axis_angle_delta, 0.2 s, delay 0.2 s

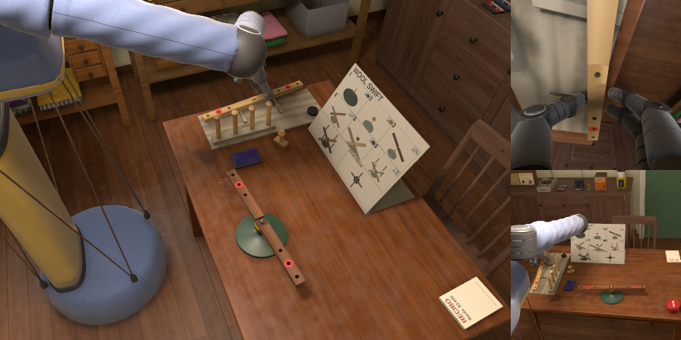R 804 101 811, 33 6 -94, -17 98 0, 37, tips 0 -30 176, 15 30 178, -15 29 177. Base. Camera 338 -1143 1917, 21 61 -77, 95 -32 1

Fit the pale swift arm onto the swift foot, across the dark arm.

position: -0.1 0.0 -1.4; rotation: 0.54 -0.84 -0.01 0.6; gripper: 3.7; thumb: 0.0 -0.1 0.1; index: 0.0 -0.1 0.1; middle: 0.0 0.0 0.1
base: 0.0 0.0 0.0
